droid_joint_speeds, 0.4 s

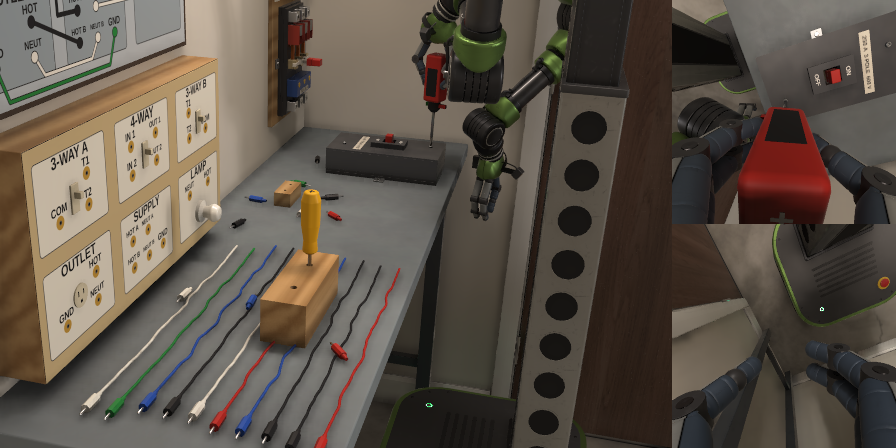R joints -36 -42 93 -22 -85 -27, 71 -280 751, 0 0 -100, 31 95 0, 40, tips 0 -29 145, 12 28 147, -12 28 147. L joints -80 10 110 -32 -95 -132, 212 -220 1074, -2 0 -100, 92 -38 -2, 35, tips 0 27 144, 12 -26 146, -12 -25 146. Torso joints 782. Base. Camera -35 1703 1492, 22 -90 -38, -97 -25 4

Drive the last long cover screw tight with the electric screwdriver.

[0.01, 0.00, 0.00, -0.01, 0.00, -0.01, 0.68, 0.000, 0.000, 0.000, 0.000, 0.000, 0.000, 0.000, 0.000, 0.000, 0.00, 0.00, -0.01, 0.00, 0.01, 0.00, 0.84, 0.000, 0.000, 0.000, 0.000, 0.000, 0.000, 0.000, 0.000, 0.000, 0.000, 0.000, 0.000, 0.000]
